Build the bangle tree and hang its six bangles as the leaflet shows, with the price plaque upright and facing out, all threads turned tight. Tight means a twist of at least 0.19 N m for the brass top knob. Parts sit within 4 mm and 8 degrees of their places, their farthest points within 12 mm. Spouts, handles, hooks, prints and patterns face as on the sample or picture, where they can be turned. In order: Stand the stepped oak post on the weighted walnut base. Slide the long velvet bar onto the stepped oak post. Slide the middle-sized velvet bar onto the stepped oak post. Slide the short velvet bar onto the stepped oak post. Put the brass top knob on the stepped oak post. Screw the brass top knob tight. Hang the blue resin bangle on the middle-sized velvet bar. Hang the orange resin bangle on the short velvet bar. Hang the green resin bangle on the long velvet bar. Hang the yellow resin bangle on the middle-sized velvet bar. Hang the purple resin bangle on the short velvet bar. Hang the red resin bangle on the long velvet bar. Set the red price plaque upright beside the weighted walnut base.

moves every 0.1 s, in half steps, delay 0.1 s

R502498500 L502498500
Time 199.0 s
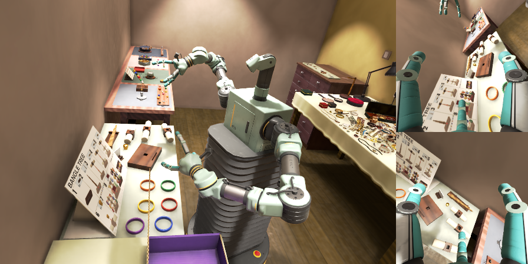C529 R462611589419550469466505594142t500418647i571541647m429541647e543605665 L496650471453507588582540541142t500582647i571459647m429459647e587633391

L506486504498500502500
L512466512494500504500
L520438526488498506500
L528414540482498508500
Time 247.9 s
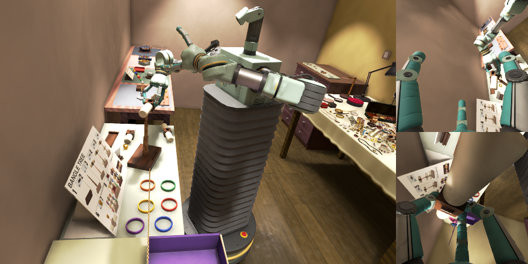C529 R458634548490584447598501482027t500447646i506503646m496503646e460614642 L489554489453507588582540541142t500582647i571459647m429459647e586559426

R484514500
R494516500
R500520500
R502530502
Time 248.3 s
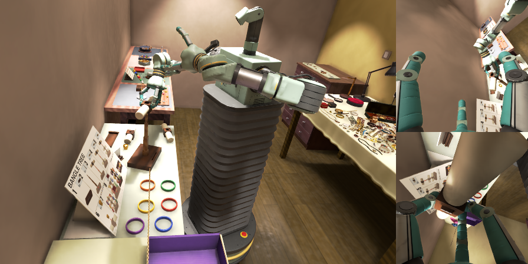C529 R455637548489584447598501482027t500447646i506503646m496503646e461616643 L489554489453507588582540541142t500582647i571459647m429459647e587559426

R500542502
R502560502
R502576502e534560502
R502592502e544570504
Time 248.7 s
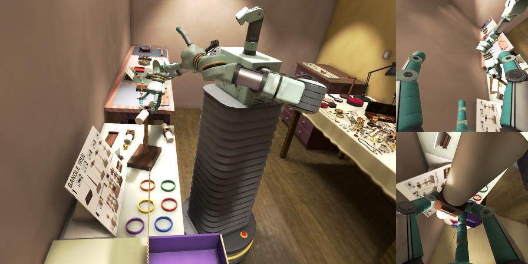C529 R455646547489584447598502482027t500447646i506503646m496503646e464621644 L489554489453507588582540541142t500582647i571459647m429459647e587559426

R502602502e550574504
R500604502
R502600502
R500580502
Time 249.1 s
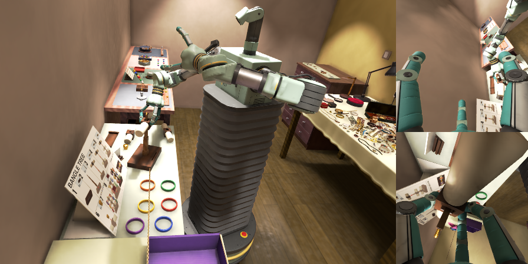C529 R455663547489584447598501482027t500447646i506503646m496503646e472633645 L489554489453507588582540541142t500582647i571459647m429459647e586559426

R500558502
R502536502
R502526502
R502518502
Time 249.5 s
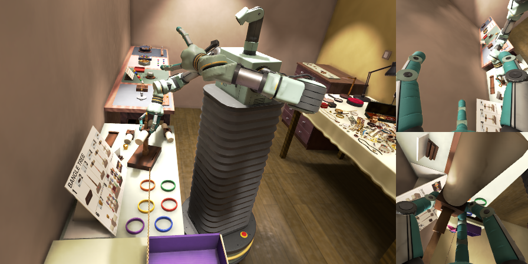C529 R455674547489584447598502482027t500447646i506503646m496503646e478640646 L489554489453507588582540541142t500582647i571459647m429459647e586559426

R502516502
hold
hold
hold
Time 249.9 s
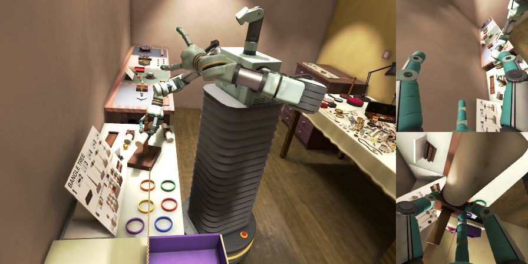C529 R455677548489584447598502482027t500447646i506503646m496503646e479641646 L489554489453507588582540541142t500582647i571459647m429459647e586559426

hold
R502514502500502500500
R502530502
R502550502500502500500e526530492
R500560500500502500500
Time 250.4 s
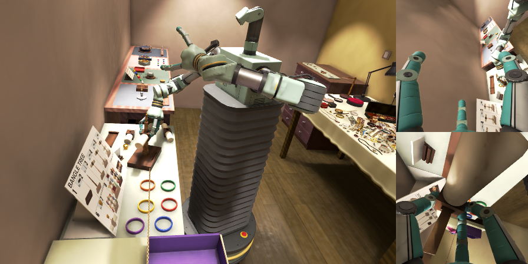C529 R455681548488584447598501481027t500447646i506503646m496503646e481643646 L489554489453507588582540541142t500582647i571459647m429459647e586559426

R502564500500504500500
R502564500
R502556502
R502544502500502502500
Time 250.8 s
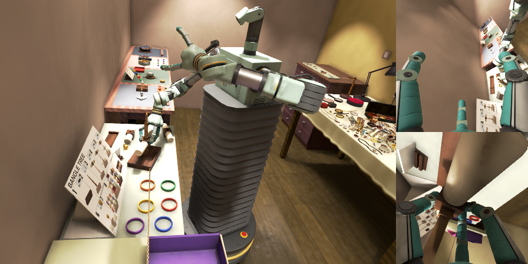C529 R455692547488584447598501479027t500447646i506503646m496503646e485647645 L489554489453507588582540541142t500582647i571459647m429459647e586559426

R502532502
R502522500
hold
hold
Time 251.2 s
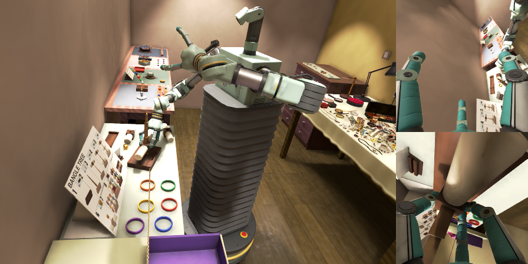C529 R455698547487584447598502478027t500447646i506503646m496503646e488650644 L489554489453507588582540541142t500582647i571459647m429459647e586559426

R502498502
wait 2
Rt500513499i486492491m514491490
Rt500499500i499500500m501500500
Rt500499500i501501500m499501500
Rt500498500i502501500m498501500
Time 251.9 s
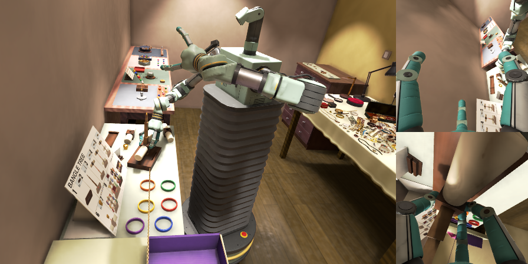C529 R455698547487584447598502478030t500445646i507503647m495503647e488650644 L489554489453507588582540541142t500582647i571459647m429459647e586559426

Rt500497500i503501499m497502499
Rt500493500i510506499m490505499
Rt500485500i524514500m476513500
Rt500478500i537522501m463521501
Rt500481500i536521500m462522500
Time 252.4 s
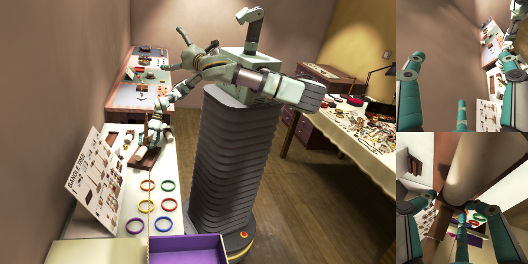C529 R455698547487584447598502478059t500433646i521512646m481511647e488650644 L489554489453507588582540541142t500582647i571459647m429459647e586559426

Rt500492500
Ri512507499m486508499
Rt500504500
Rt500505500
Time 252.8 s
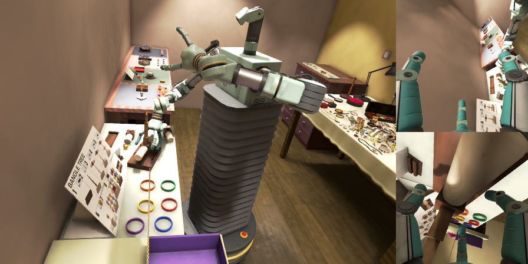C529 R455698547487584447598502478114t500420647i550529646m450529647e488650644 L489554489453507588582540541142t500582647i571459647m429459647e586559426

Rt500507500i501501500
Rt500508500
Rt500507500
Rt500507500
Rt500506500
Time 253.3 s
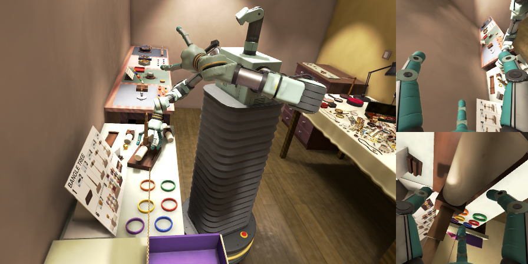C529 R455698547487584447598502478110t500430647i552530647m448530647e488650644 L489554489453507588582540541142t500582647i571459647m429459647e586559426

Rt500507500
Rt500506500
hold
hold
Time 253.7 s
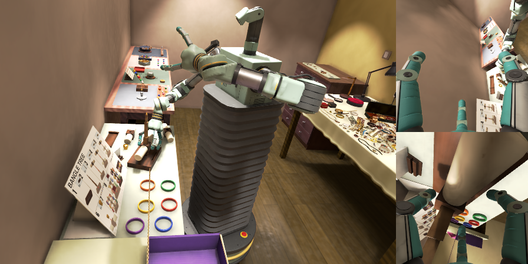C529 R455698547487584447598502478104t500438647i552530647m448530647e488650644 L489554489453507588582540541142t500582647i571459647m429459647e586559426

R502496502
hold
R502494504
hold
R502490508
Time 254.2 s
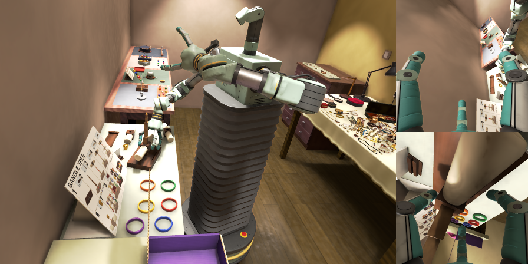C529 R455698548487584447598502478103t500440647i552530647m448530647e488650644 L489554489453507588582540541142t500582647i571459647m429459647e586559426

R504480512
R506468520
R508460524
R508454528e492478526
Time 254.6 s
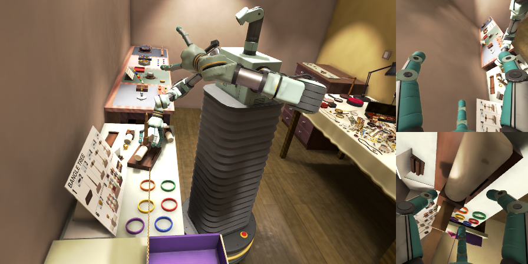C529 R455694550487584447598502478103t500440647i552530647m448530647e488649646 L489554489453507588582540541142t500582647i571459647m429459647e586559426

R508452530e492476528
R510446538500502496500e490468534
R512440546502506494500
R514440554508514486500
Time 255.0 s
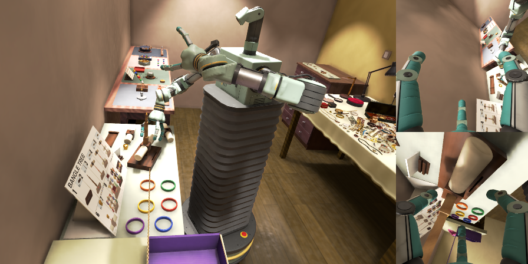C529 R457686555487584448597501478103t500440647i552530647m448530647e486644652 L489554489453507588582540541142t500582647i571459647m429459647e586559426

R514448558514528476500
R511462560520538468500
R512474558524546464500
R512484556526550466500
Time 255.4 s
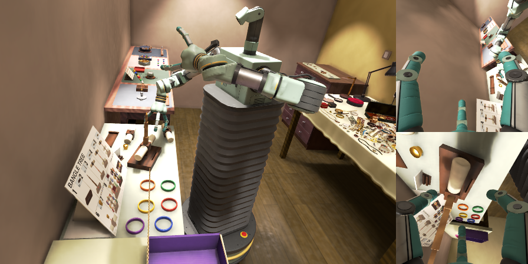C529 R459678565491590457592491461103t500440647i552530647m448530647e482635658 L489554489453507588582540541142t500582647i571459647m429459647e586559426

R512488554528554468500
R512494552528554472500
R512498550528556476500
R512504548528558480500
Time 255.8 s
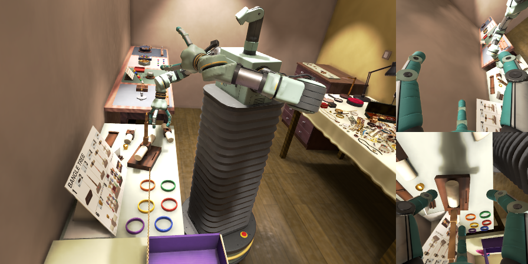C529 R461677575497597474572484433103t500440647i552530647m448530647e477628659 L489554489453507588582540541142t500582647i571459647m429459647e586559426

R512506548530558484500
R510508546530560488500
R510508546530560494500e484488488
R510510544528560498500
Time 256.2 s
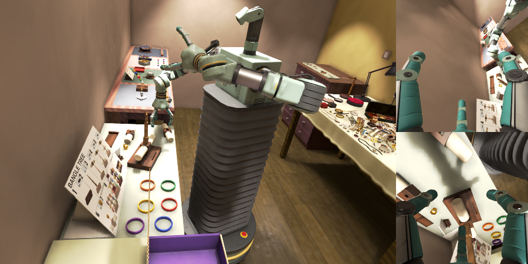C529 R463678585500600494539494408103t500440647i552530647m448530647e473623658 L489554489453507588582540541142t500582647i571459647m429459647e586559426

R512512542528560500500
R512514542526562504500
R512514542526562508500
R512514540524562512500
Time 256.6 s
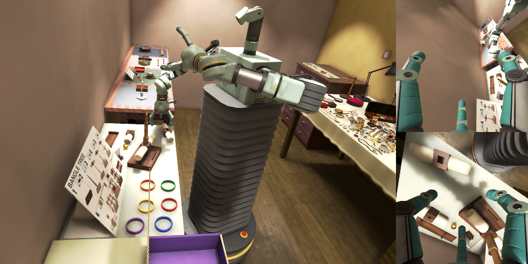C529 R464681592499599510504510401103t500440647i552530647m448530647e471621656 L489554489453507588582540541142t500582647i571459647m429459647e586559426

R512516538524562516500
R512518536522560518500
R510518536522560522500
R510518536520560524500
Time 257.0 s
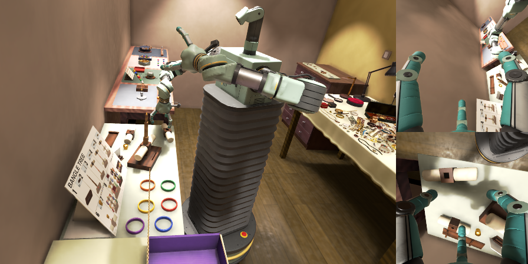C529 R466684598496597523471521406103t500440647i552530647m448530647e469620655 L489554489453507588582540541142t500582647i571459647m429459647e586559426

R510520534518560528500e494508486
R510520534516558530500
R510522532514558532500
R508524532514556534500
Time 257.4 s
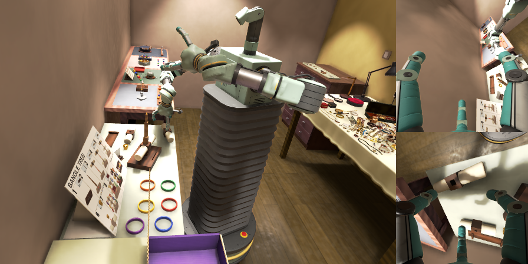C529 R467688605490592537434522428103t500440647i552530647m448530647e468621652 L489554489453507588582540541142t500582647i571459647m429459647e586559426

R508528530512556536500
R508530528510552536500
R506530524508548534500
R504530520506540528500
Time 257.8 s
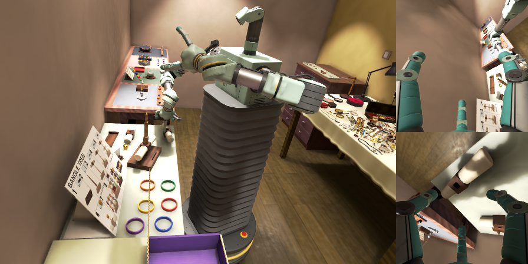C529 R468693610485587546414511451103t500440647i552530647m448530647e467622650 L489554489453507588582540541142t500582647i571459647m429459647e586559426

R502530518506530522500
R502524512504520514500
R502514508502510508500
hold
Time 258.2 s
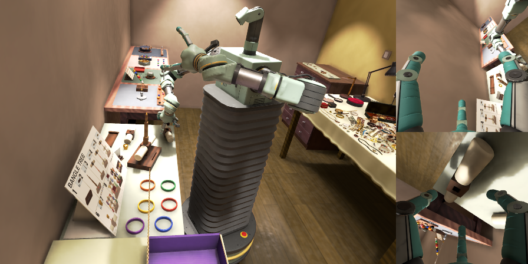C529 R468698613483584552406501467103t500440647i552530647m448530647e468625648 L489554489453507588582540541142t500582647i571459647m429459647e586559426

hold
hold
R500510504
R500524506
R498534510e522528508
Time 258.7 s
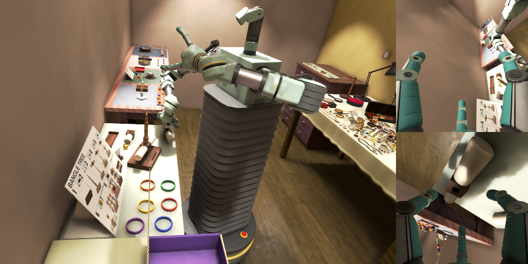C529 R468698613482584552405500467103t500440647i552530647m448530647e468625648 L489554489453507588582540541142t500582647i571459647m429459647e586559426

R498536510498498500500e522526508
R498534510
R498530510
R500526508
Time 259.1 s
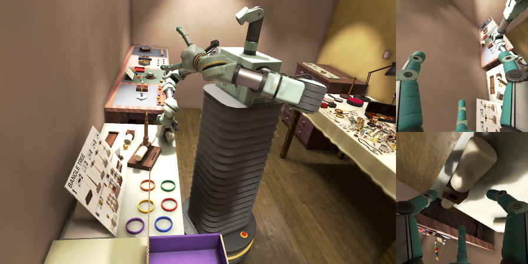C529 R467705615482584551406500467103t500440647i552530647m448530647e472630649 L489554489453507588582540541142t500582647i571459647m429459647e586559426

R500524508t500503500i496498500m503498500
R500522506m504498500
R500518506t500503500i495497500
R502512504t500503500i496497500m504498500
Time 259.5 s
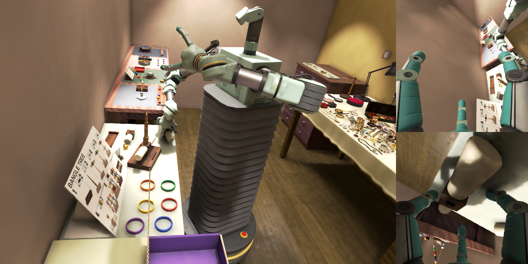C529 R467710616482584551406500467098t500443647i549528646m451528647e474632650 L489554489453507588582540541142t500582647i571459647m429459647e586559426

R500506502i496497500m504498500
Rt500503500i495497500m504498500
R502502500t500503500i495498500m504498500
Rt500503500i495498500m504497500
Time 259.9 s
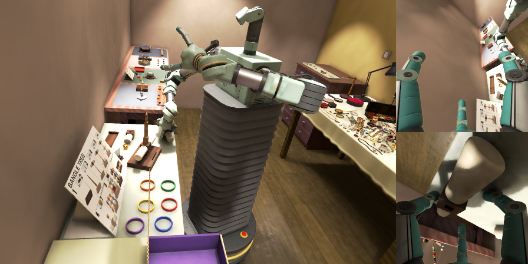C529 R467711616482584551406500467090t500445647i545526646m454527647e474632650 L489554489453507588582540541142t500582647i571459647m429459647e586559426

R502502500t500498500i496498500m504497500
Ri496497500m504497500
R500502502i496497500m504498500
Ri496497500m504498500
